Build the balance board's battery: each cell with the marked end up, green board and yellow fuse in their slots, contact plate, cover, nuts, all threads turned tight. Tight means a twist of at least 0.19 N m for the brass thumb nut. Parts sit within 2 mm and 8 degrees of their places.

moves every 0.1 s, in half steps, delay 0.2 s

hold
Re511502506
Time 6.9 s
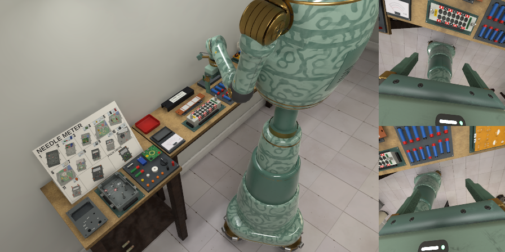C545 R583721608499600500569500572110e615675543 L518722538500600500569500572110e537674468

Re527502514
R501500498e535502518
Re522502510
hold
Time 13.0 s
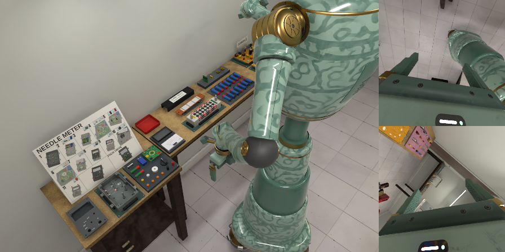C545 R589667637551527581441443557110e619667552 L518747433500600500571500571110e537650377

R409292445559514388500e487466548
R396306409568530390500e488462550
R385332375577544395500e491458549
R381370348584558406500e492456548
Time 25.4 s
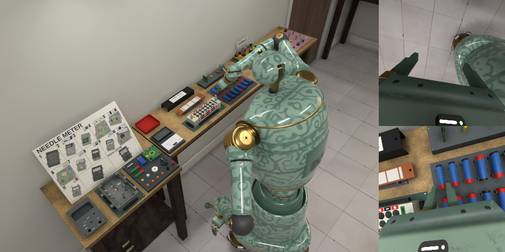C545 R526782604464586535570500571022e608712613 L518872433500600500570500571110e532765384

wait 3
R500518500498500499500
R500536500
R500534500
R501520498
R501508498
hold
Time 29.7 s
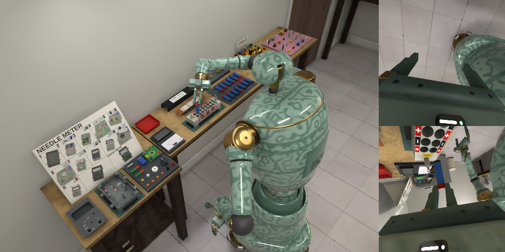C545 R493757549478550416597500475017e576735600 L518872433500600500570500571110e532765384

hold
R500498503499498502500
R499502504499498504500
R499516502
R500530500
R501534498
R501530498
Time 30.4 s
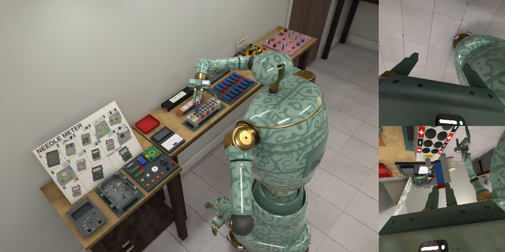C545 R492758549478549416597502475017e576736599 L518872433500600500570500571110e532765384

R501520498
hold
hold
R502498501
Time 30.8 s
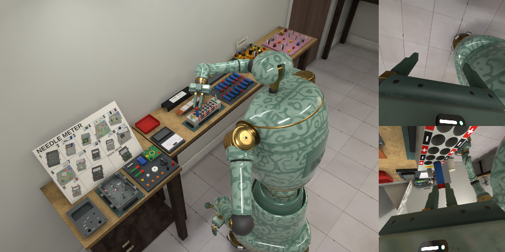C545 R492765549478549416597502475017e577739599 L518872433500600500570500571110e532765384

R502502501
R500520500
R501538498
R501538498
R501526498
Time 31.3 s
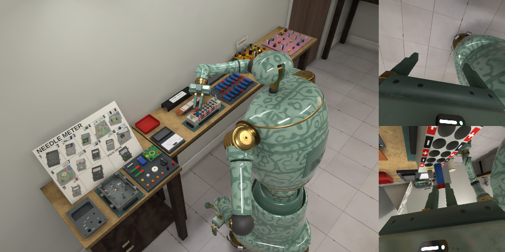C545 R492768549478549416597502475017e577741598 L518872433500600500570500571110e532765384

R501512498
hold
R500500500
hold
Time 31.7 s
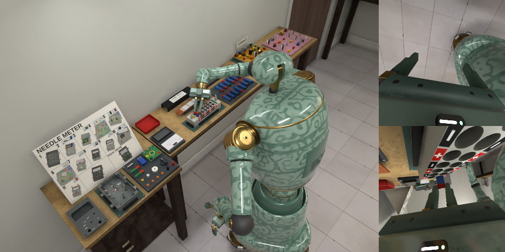C545 R492773549478549416597502475017e577743598 L518872433500600500570500571110e532765384

R500500500500500500510
R501500498500500500505
hold
hold
R500492500
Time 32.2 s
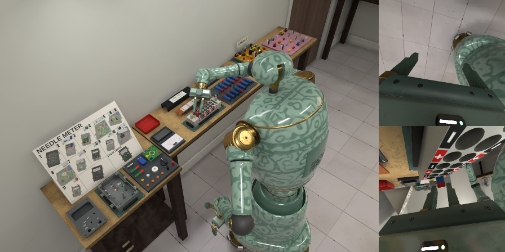C545 R492773549478549416597502475022e577743598 L518872433500600500570500571110e532765384

R500462500
R503434505504498501500
R521440528519490505500
R540462553535482508500
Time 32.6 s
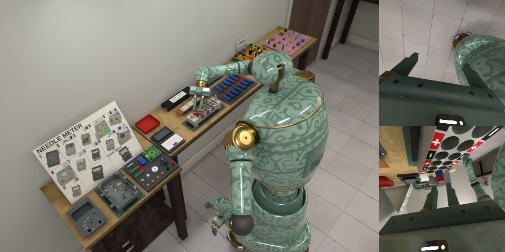C545 R493766550478550416597502476022e577739599 L518872433500600500570500571110e532765384

R551482567545478511500
R555496572550474512500
R555504572550474512500
R553506571550474512500
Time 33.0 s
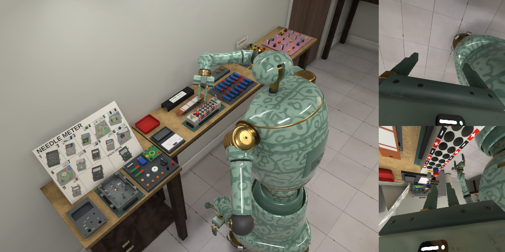C545 R501761561483569430599514491022e581729603 L518872433500600500570500571110e532765384

R553510571550474512500
R550514571550474512500
R547520569550474512500
R544522566551474510500
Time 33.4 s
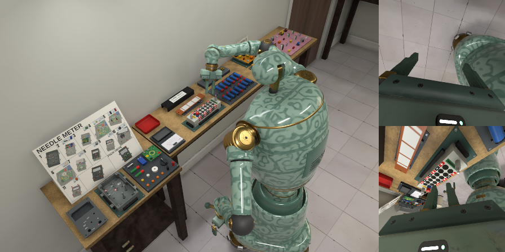C545 R512763577486589457596523517022e590718608 L518872433500600500570500571110e532765384

R543526565551474510500
R540528563550474512500
R541530561550476512500
R539528560550476512500
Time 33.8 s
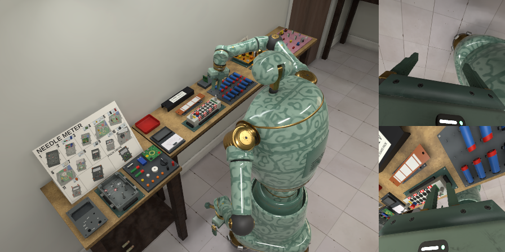C545 R522769593480598494586520546022e603712611 L518872433500600500570500571110e532765384

R536528560548474510500
R535530559547476512500
R531538545538480510500
R522542530528486507500
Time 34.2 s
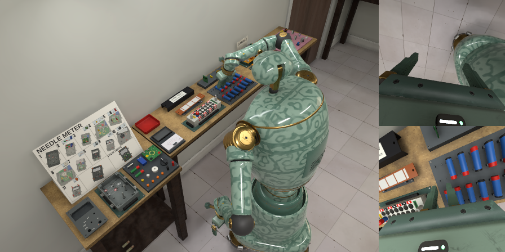C545 R530776607469592525575507566022e614712613 L518872433500600500570500571110e532765384

R510530516515494504500
R502514504
hold
hold
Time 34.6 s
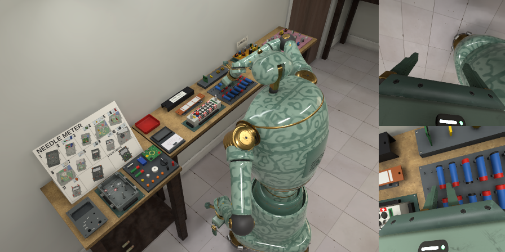C545 R532783611463586535570501571022e618715614 L518872433500600500570500571110e532765384

hold
R500516500
R501532498
R501532498
R500522500
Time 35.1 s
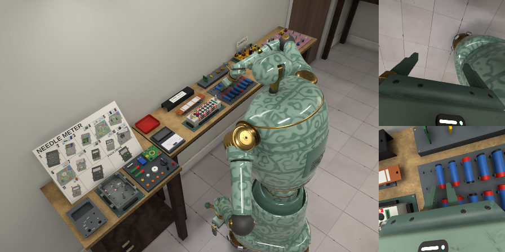C545 R532786611464587535570501571022e617717614 L518872433500600500570500571110e532765384

hold
R501502498
hold
hold
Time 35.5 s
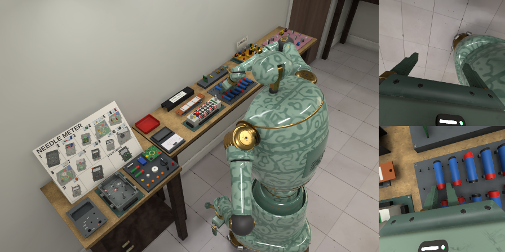C545 R532789611464586535570501571022e617718614 L518872433500600500570500571110e532765384

R501502498498500499494
hold
R500502500500500500494
hold
R498482496497502497500
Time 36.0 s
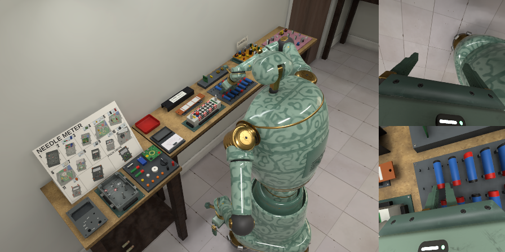C545 R532789611464587535570501571018e617718614 L518872433500600500570500571110e532765384

R492448491493504497500
R479426475481510492500
R465424454463518486500
R452428438451522484500
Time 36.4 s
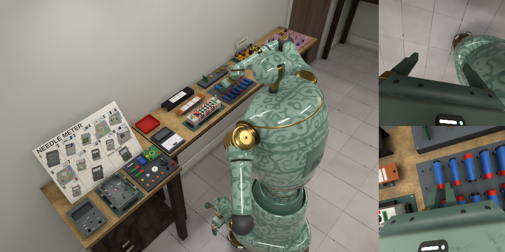C545 R532784610465588533571502570017e616716614 L518872433500600500570500571110e532765384

R447428432448522484500
R448432430448524484500
R448438427448524481500
R447450429448524481500
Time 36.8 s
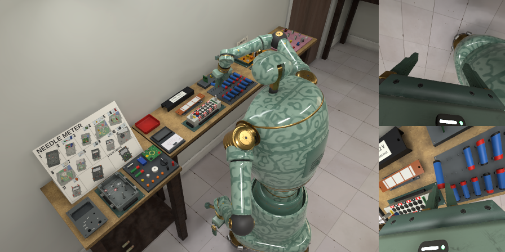C545 R523768598480598506582513556017e604708611 L518872433500600500570500571110e532765384

R448460430448524484500
R447470432448524484500
R447478432448524484500
R445484431450524483500
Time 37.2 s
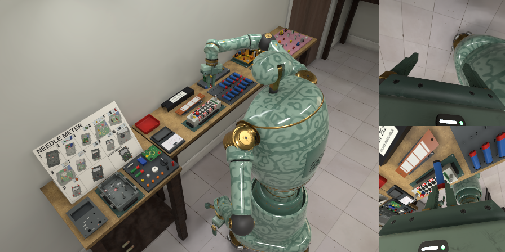C545 R512757582492595470592518534017e588708605 L518872433500600500570500571110e532765384

R444488432450524483500
R445492435448524484500
R445492435448524484500
R451504443456522485500
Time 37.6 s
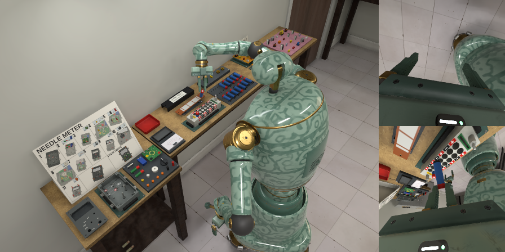C545 R500753567497577437599513511017e573715598 L518872433500600500570500571110e532765384

R464522456468516489500
R479526475479510494500
R492514491
hold
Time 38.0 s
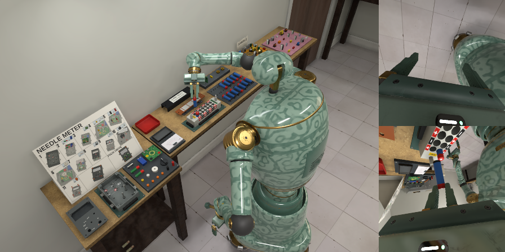C545 R490754554494553416600501494017e565726590 L518872433500600500570500571110e532765384

R501500498
hold
hold
hold
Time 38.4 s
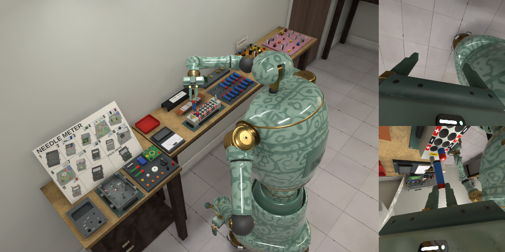C545 R488756553493550414600500492017e564729589 L518872433500600500570500571110e532765384

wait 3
R501520498499500502500
R501540498497500503500
R501542498
R501532498
R501518498
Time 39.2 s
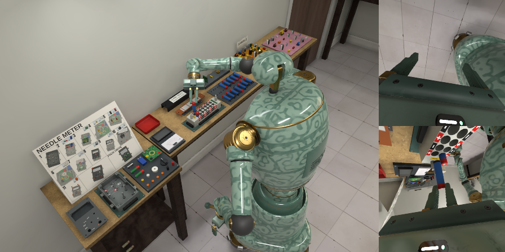C545 R489762553492549413600501492017e564733589 L518872433500600500570500571110e532765384

hold
hold
hold
hold
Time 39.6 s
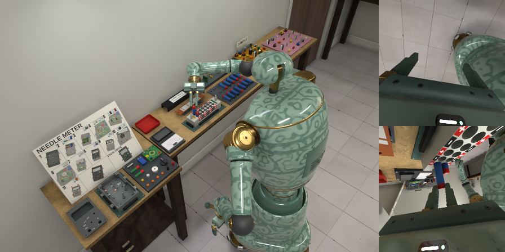C545 R489765553492549413600501492017e564734589 L518872433500600500570500571110e532765384

hold
R501496498
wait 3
R502520501
R502540501
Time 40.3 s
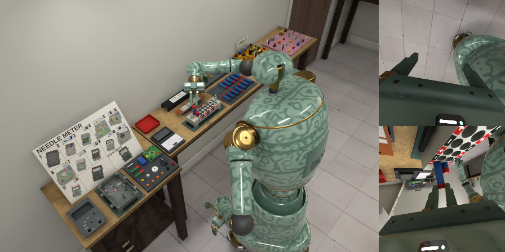C545 R489765553492549413600501492017e564734589 L518872433500600500570500571110e532765384

R501538498
R501524498
R501512498
hold
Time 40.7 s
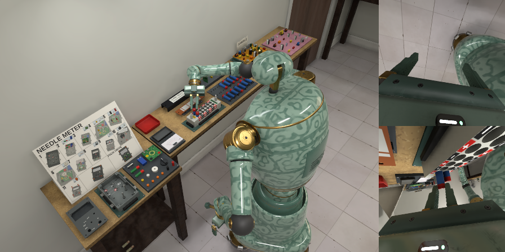C545 R489772553492549413600501492017e564738588 L518872433500600500570500571110e532765384

hold
R500500500500500500510
R500500500500500500505
R501494498
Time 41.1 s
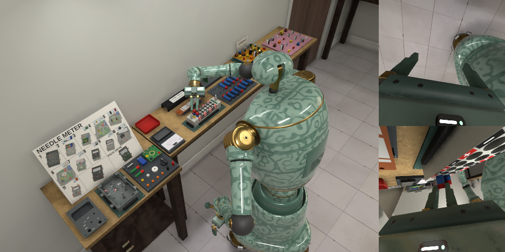C545 R489773553492549413600501492017e564738588 L518872433500600500570500571110e532765384

R502462501501500498500
R505434507502504494500
R521444522507518482500
R536470539511532468500
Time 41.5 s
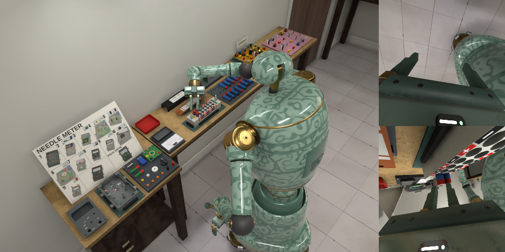C545 R489767553492550414600500491022e565734590 L518872433500600500570500571110e532765384

R542490549513538462500e561470552
R545500549514538460500
R547502550514538460500
R547502550514538460500
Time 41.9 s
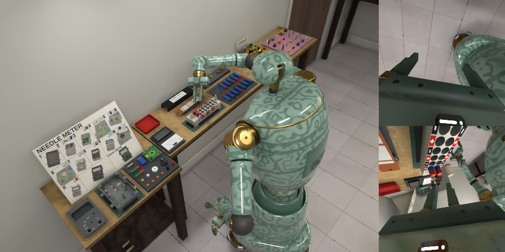C545 R495762560487558420594482471022e574729599 L518872433500600500570500571110e532765384

R547502550514540457500
R547502550513538459500
R547502550514538460500
R550504550515538458500
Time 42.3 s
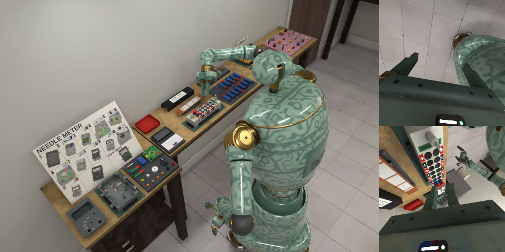C545 R505762572484571431572460443022e585723606 L518872433500600500570500571110e532765384

R551506551515538458500
R551508551514538460500
R551512551515538458500
R553516553515538458500
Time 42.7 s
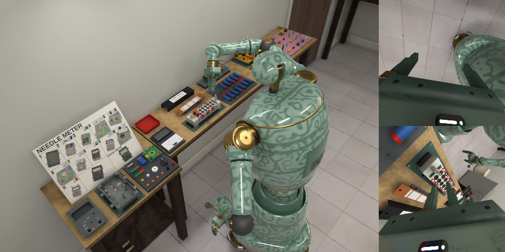C545 R515764583490582443538451422022e593716609 L518872433500600500570500571110e532765384

R554518551514538460500
R554520551514538460500
R555522552515538458500
R557522551514538457500
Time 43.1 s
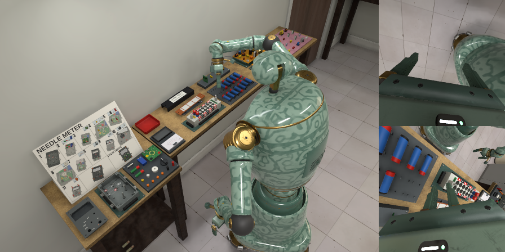C545 R526767595501589454498454411022e597712610 L518872433500600500570500571110e532765384

R557522551514538457500
R555522549515538458500
R555520549514538460500
R554522548514536460500
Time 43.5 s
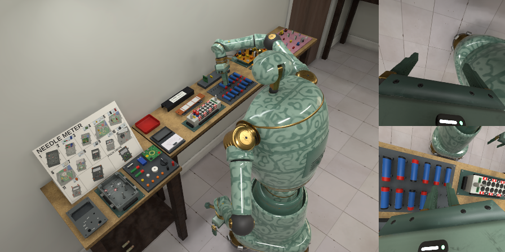C545 R540773608519591462455474415022e597710609 L518872433500600500570500571110e532765384

R542536537512528469500
R528544523509518479500
R516530513504510488500
R505510504
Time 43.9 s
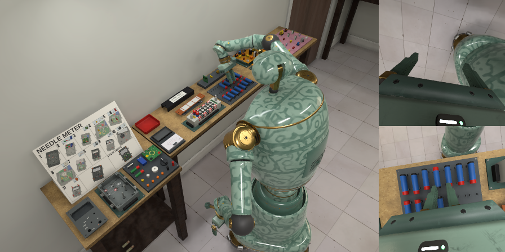C545 R549780617533587464431496427022e595713609 L518872433500600500570500571110e532765384

hold
hold
hold
hold
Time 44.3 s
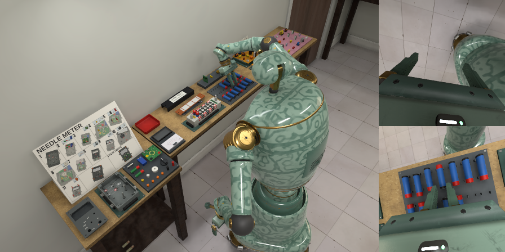C545 R551783618535587464429499429022e594714609 L518872433500600500570500571110e532765384

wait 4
R501518498499500502500
R501536496499500504500
R503534497
R501520498
R500510500
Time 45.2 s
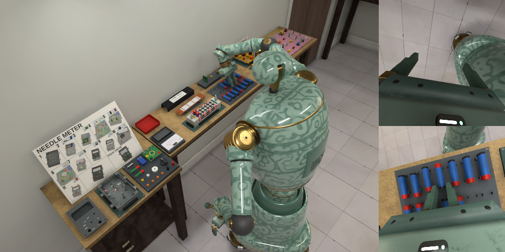C545 R551788618533587464430497429022e595717610 L518872433500600500570500571110e532765384

R500502500
hold
hold
R501502498500500500494
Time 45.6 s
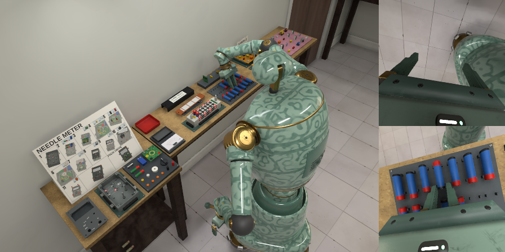C545 R551789618533587464429497429022e594718610 L518872433500600500570500571110e532765384

hold
R501502498500500500494
hold
R500484497
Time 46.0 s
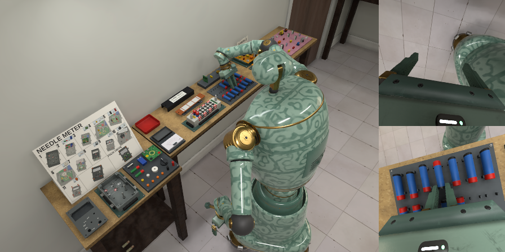C545 R551789618533587464429498429017e594718610 L518872433500600500570500571110e532765384

R498454499500500503500
R485432490498492512500
R464428474497480526500
R448434463497472536500
